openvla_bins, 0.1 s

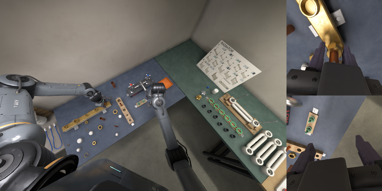R 82 39 751, 0 36 93, 93 35 -14, 94. L -349 79 900, 0 36 93, 8 -93 36, 41. Base. Head 22 69. Camera 945, 0 -36 -93

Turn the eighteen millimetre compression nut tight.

128 128 128 128 128 128 255 128 128 128 128 128 128 120 128 128 128 128 128
